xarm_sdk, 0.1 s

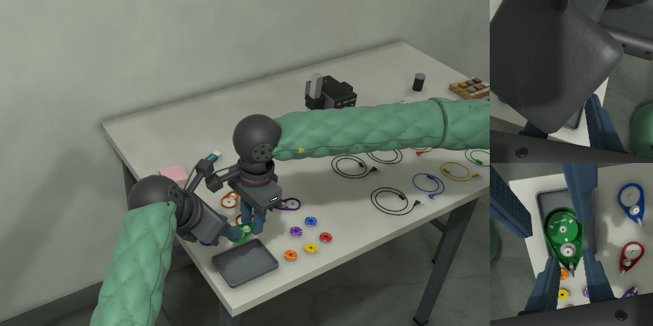R 860 92 116, 0 -1 -100, 100 1 0, 26. L 858 154 143, 3 -72 -69, -100 -6 1, 33. Camera 266 591 873, 62 -49 -62, -60 -80 4
right.set_servo_cartesian([859.9, 91.8, 116.3, 180.0, 0.3, 90.7])
right.set_gripper_position(203)
left.set_servo_cartesian([857.8, 154.2, 142.8, 179.1, -46.0, -86.2])
left.set_gripper_position(255)

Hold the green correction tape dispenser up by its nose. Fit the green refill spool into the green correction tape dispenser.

right.set_servo_cartesian([859.8, 91.7, 116.4, 180.0, 0.3, 90.7])
right.set_gripper_position(115)
left.set_servo_cartesian([855.4, 196.3, 157.0, 179.1, -46.0, -86.3])
